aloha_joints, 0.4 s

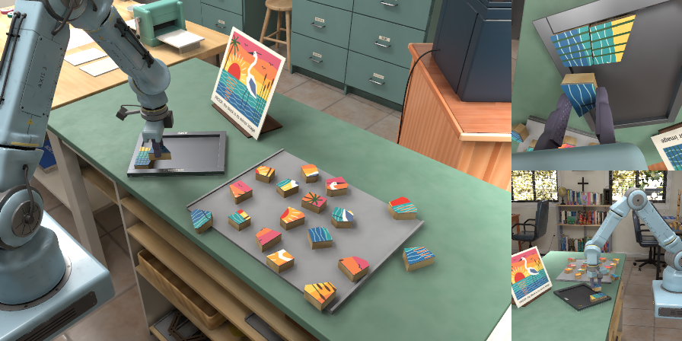R joints -23 33 -8 114 -2 38 47, 500 137 68, 0 0 -100, 72 69 0, 32. Torso joints 463. Base. Camera -91 -781 754, 58 56 -59, 69 -73 -1
[-0.406, 0.584, -0.135, 1.994, -0.038, 0.662, 0.815, 0.45, 0.463, 0.000, 0.000, 0.000]

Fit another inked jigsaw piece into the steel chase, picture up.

[-0.403, 0.589, -0.133, 1.995, -0.035, 0.654, 0.813, 0.35, 0.463, 0.000, 0.000, 0.000]
